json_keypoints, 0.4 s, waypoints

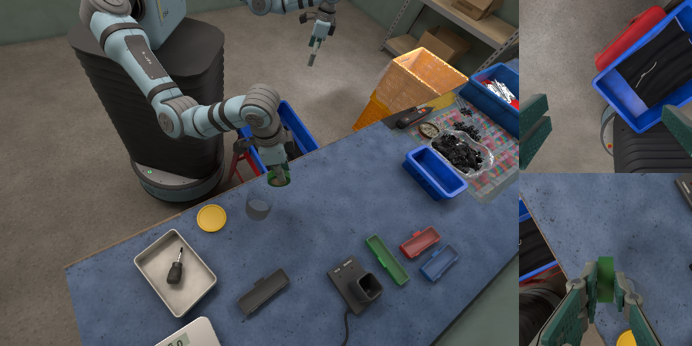R 533 -383 167, 34 8 -94, 26 -97 1, 18. L 552 212 130, 0 0 -100, 0 -100 0, 120. Camera 494 -743 704, -2 53 -85, 96 23 13
{"right": {"points": [492.4, -393.5, 279.1, 528.1, -364.9, 166.5, 537.9, -401.9, 166.7]}, "left": {"points": [552.4, 212.1, 249.6, 552.1, 141.9, 129.6, 552.1, 281.9, 129.5]}}

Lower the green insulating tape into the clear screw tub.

{"right": {"points": [457.6, -444.1, 273.8, 499.2, -422.2, 162.9, 504.4, -441.5, 162.9]}, "left": {"points": [552.2, 211.7, 250.0, 552.2, 141.7, 130.0, 552.1, 281.7, 130.0]}}
